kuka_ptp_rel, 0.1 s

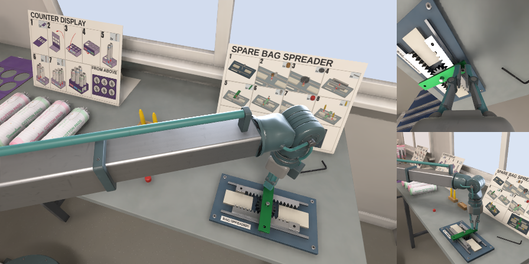R joints 60 90 253 253 0 -90 58, 533 -836 58, 0 0 -100, 89 -46 0, 8. Torso joints 591. Base. Camera 178 -721 617, 64 18 -75, 29 -96 2

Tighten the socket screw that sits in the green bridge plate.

PTP_REL {A1 0.00, A2 0.00, A3 0.0, A4 0.1, A5 0.00, A6 -0.03, A7 11.62}
GRIP(0.0)
